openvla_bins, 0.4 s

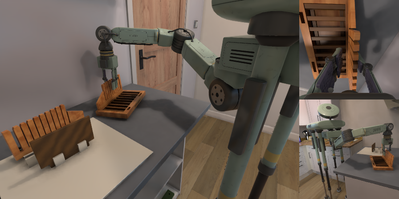R -202 -75 814, 1 90 43, -96 -10 24, 33. Base. Camera 379, -2 -90 -42

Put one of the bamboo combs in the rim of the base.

128 106 118 128 128 128 72 128 128 128
